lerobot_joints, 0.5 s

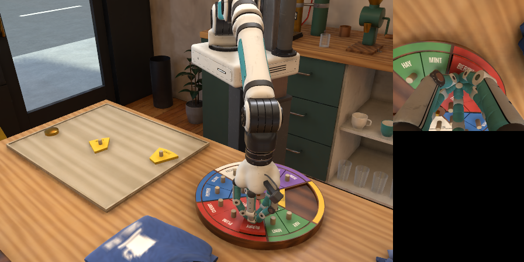R joints -64 66 53 -1 58 133, 386 649 55, 3 4 -100, 37 -93 -2, 7, tips 0 -11 146, 11 -4 146, 7 10 147, -7 9 146, -10 -3 146. Torso joints 758. Base. Camera 803 1179 637, -40 -79 -47, -88 47 -3
{"j1.pos": -63.6, "j2.pos": 66.1, "j3.pos": 53.1, "j4.pos": -1.0, "j5.pos": 57.9, "j6.pos": 132.7, "grip.pos": 5, "thumb_x.pos": 0.0, "thumb_y.pos": -10.8, "thumb_z.pos": 146.5, "index_x.pos": 11.4, "index_y.pos": -3.6, "index_z.pos": 146.2, "middle_x.pos": 7.2, "middle_y.pos": 10.1, "middle_z.pos": 146.7, "ring_x.pos": -7.0, "ring_y.pos": 9.5, "ring_z.pos": 146.3, "little_x.pos": -10.3, "little_y.pos": -3.3, "little_z.pos": 146.2, "t1.pos": 758.1, "forward.pos": 0.0, "left.pos": 0.0, "turn_left.pos": 0.0}

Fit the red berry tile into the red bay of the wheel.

{"j1.pos": -64.0, "j2.pos": 63.2, "j3.pos": 59.8, "j4.pos": -2.3, "j5.pos": 51.2, "j6.pos": 134.0, "grip.pos": 0, "thumb_x.pos": 0.0, "thumb_y.pos": 1.8, "thumb_z.pos": 139.1, "index_x.pos": -6.5, "index_y.pos": 2.4, "index_z.pos": 133.2, "middle_x.pos": -4.7, "middle_y.pos": -5.9, "middle_z.pos": 133.8, "ring_x.pos": 3.9, "ring_y.pos": -5.0, "ring_z.pos": 135.0, "little_x.pos": 5.7, "little_y.pos": 2.6, "little_z.pos": 135.2, "t1.pos": 758.0, "forward.pos": 0.0, "left.pos": 0.0, "turn_left.pos": 0.0}
